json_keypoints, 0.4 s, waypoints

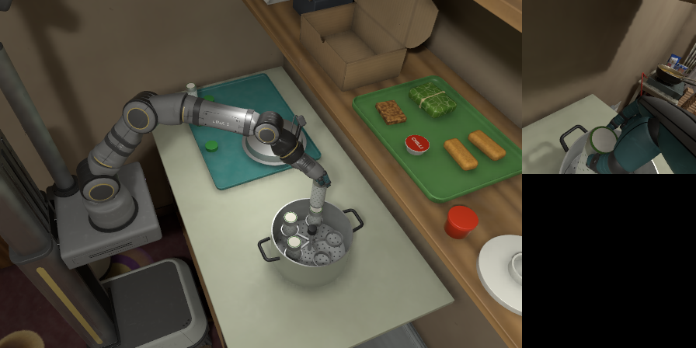R 613 -259 1072, 42 12 -90, 27 -96 0, 22, tips 13 15 104, 12 62 105, 6 38 53. Base. Camera 192 -879 1952, 24 60 -76, 93 -38 -1
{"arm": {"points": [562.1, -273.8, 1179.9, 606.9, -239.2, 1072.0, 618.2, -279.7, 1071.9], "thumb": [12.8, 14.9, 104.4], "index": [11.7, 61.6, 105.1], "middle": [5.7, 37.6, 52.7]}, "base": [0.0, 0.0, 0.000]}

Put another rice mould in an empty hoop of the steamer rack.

{"arm": {"points": [584.9, -346.8, 1132.4, 632.6, -320.6, 1024.6, 639.4, -346.5, 1024.7], "thumb": [13.3, 31.9, 100.5], "index": [14.1, 44.8, 101.3], "middle": [5.7, 37.1, 53.0]}, "base": [-0.1, 0.0, 0.000]}
